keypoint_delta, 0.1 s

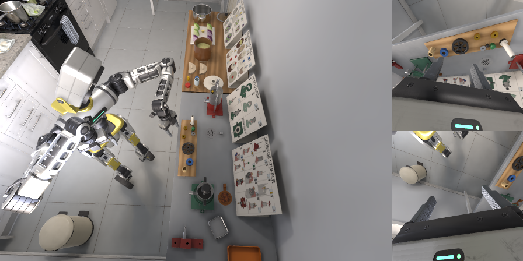R -409 781 322, 1 100 0, 87 -1 50, 110. L -103 938 512, 30 94 -17, 49 0 87, 66. Base. Camera 1161, 3 88 48, 100 -3 0

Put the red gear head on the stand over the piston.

R502500500499500500499500500 L501501500500499500500499500 B468501457
